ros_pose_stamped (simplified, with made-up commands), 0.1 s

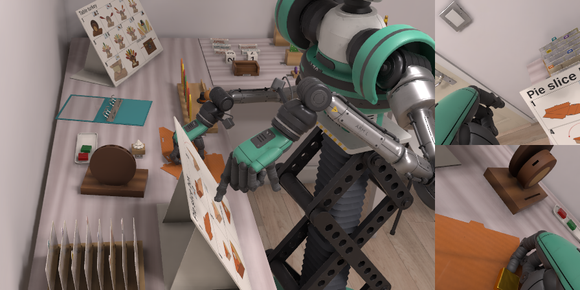R 356 -238 -1, 1 -1 -100, 100 2 1, 16, tips 17 23 107, 18 62 108, 6 45 64, -10 42 58, -22 41 52. L 458 382 323, 0 0 -100, -100 0 0, 72, tips 15 12 123, 16 -105 124, 6 -43 75, -10 -40 66, -21 -39 60. Base. Camera 902 1258 978, -34 -80 -50, -93 36 5
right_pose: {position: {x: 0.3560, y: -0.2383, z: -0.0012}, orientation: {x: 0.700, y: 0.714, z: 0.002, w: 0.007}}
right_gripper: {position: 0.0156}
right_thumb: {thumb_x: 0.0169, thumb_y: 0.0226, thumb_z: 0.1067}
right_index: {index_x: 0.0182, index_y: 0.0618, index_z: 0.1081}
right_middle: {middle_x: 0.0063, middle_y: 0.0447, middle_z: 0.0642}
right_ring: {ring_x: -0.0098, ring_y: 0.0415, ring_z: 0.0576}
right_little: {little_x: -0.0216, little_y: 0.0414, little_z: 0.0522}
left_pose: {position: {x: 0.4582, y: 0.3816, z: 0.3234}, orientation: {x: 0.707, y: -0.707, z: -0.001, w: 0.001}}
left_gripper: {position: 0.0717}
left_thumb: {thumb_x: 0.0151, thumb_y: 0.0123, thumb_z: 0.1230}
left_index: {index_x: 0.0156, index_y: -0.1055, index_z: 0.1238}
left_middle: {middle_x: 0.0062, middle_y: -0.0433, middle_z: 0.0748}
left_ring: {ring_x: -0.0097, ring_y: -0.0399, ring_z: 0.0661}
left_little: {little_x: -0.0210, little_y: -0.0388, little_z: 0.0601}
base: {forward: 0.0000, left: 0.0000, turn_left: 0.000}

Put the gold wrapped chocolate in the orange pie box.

right_pose: {position: {x: 0.3558, y: -0.2391, z: -0.0019}, orientation: {x: 0.700, y: 0.714, z: 0.001, w: 0.006}}
right_gripper: {position: 0.0120}
right_thumb: {thumb_x: 0.0171, thumb_y: 0.0249, thumb_z: 0.1054}
right_index: {index_x: 0.0187, index_y: 0.0593, index_z: 0.1076}
right_middle: {middle_x: 0.0063, middle_y: 0.0447, middle_z: 0.0641}
right_ring: {ring_x: -0.0098, ring_y: 0.0417, ring_z: 0.0575}
right_little: {little_x: -0.0209, little_y: 0.0406, little_z: 0.0523}
left_pose: {position: {x: 0.4586, y: 0.3813, z: 0.3234}, orientation: {x: 0.707, y: -0.707, z: -0.001, w: 0.001}}
left_gripper: {position: 0.0715}
left_thumb: {thumb_x: 0.0150, thumb_y: 0.0120, thumb_z: 0.1231}
left_index: {index_x: 0.0158, index_y: -0.1057, index_z: 0.1242}
left_middle: {middle_x: 0.0062, middle_y: -0.0433, middle_z: 0.0746}
left_ring: {ring_x: -0.0099, ring_y: -0.0400, ring_z: 0.0665}
left_little: {little_x: -0.0208, little_y: -0.0388, little_z: 0.0600}
